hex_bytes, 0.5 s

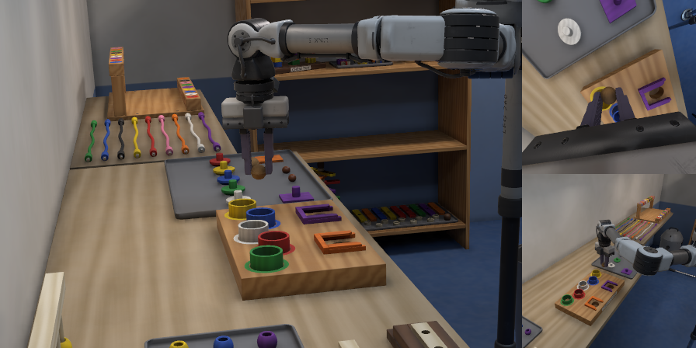R -22 373 1479, 0 100 0, 99 0 -11, 25. Base. Camera 481, -1 25 97, 100 5 0

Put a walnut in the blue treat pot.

3CA8728CE7F580B4F8D3E800800800
